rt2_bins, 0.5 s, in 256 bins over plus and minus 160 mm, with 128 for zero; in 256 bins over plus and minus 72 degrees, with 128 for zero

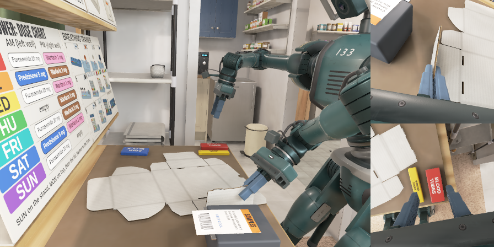R 389 -285 157, 26 0 -97, 0 -100 0, 50. L 399 186 63, 73 14 -66, 23 -97 5, 2. Base. Camera 596 796 387, -8 -97 -24, -100 7 3

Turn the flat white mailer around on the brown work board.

0 192 174 81 131 147 144 8 128 128 128 128 128 128 255 128 128 128
